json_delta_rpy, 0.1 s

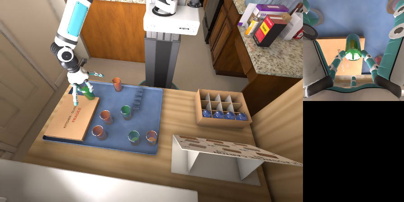R 534 -389 928, -3 0 -100, 81 58 -2, 158, tips 0 -118 127, 111 -36 129, 18 24 153, -69 95 129, -31 -9 154. Base. Camera 986 47 1552, -56 -6 -83, -14 99 2

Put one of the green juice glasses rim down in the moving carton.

{"arm": {"position": {"x": -0.4, "y": 8.0, "z": 9.5}, "rotation": {"roll": 0.0, "pitch": 0.0, "yaw": 0.5}}}
